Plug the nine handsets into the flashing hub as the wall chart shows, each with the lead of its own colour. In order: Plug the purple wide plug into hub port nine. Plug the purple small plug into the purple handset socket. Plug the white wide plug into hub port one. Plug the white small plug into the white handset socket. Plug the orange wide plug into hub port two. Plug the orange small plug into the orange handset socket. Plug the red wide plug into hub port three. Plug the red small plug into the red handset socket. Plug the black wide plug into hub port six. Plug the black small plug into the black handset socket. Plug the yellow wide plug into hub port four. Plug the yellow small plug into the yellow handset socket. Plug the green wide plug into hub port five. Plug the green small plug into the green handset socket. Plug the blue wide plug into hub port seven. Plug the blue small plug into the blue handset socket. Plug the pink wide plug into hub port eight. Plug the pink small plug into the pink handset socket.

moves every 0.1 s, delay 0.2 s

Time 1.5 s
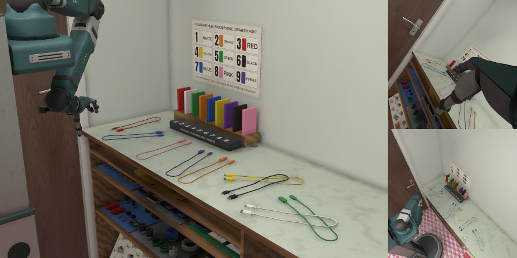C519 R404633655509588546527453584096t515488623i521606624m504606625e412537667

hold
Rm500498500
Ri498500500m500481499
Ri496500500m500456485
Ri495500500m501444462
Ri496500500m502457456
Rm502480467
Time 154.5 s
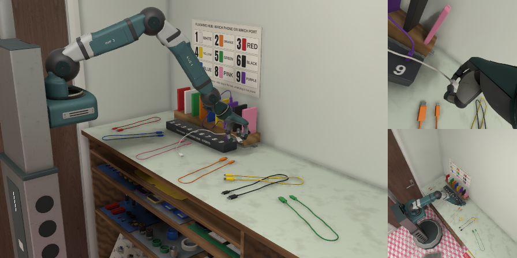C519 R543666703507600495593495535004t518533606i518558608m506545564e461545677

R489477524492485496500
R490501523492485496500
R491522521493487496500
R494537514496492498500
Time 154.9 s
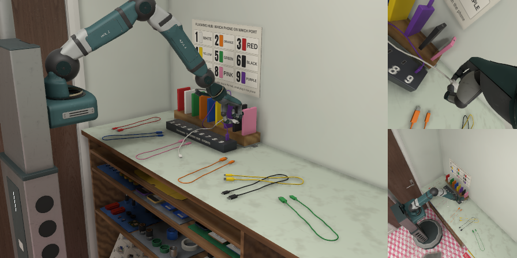C519 R539655711515598487585494553003t517533606i518558608m506545563e455537680

R498542506
R499538502500499500500
R499528501
R499515500
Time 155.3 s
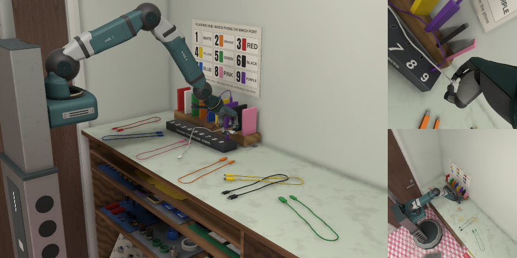C519 R537670715518597484579496561003t517533606i518558608m506545563e459546685

R500505500
hold
hold
R486500502502502501500
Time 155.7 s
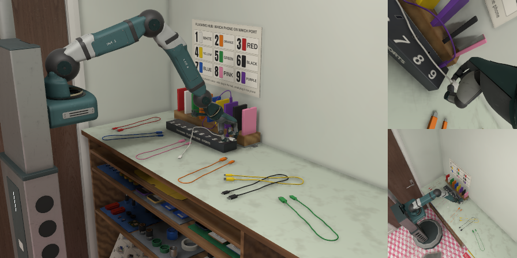C519 R537676716518597484579495562003t517533606i518558608m506545563e461552686

R473500504505504503500t500507496i502490495
R466499505506505504500t500506497
R465500505506505504500
R465501505506505504500t500505497i502491495
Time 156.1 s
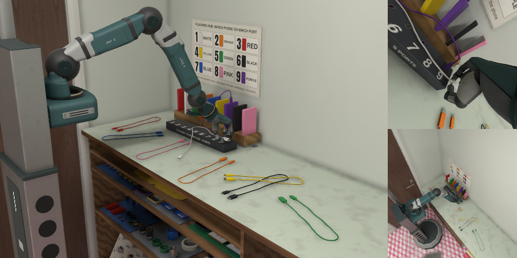C519 R529676717515598488581495558004t517533606i518558608m506545563e460549686

R465500505506505505500
R465500506506505505500
R466502505505505505500
R473509501504505504500
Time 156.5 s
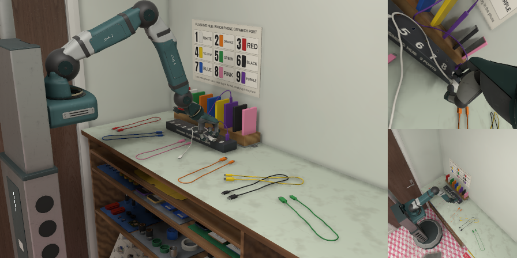C519 R512676719508600497586495551004t517533606i519558609m506545563e455543689

R482516496504505503500t500504497
R493520492502504502500
R501520490501503501500
R504517489500503500500
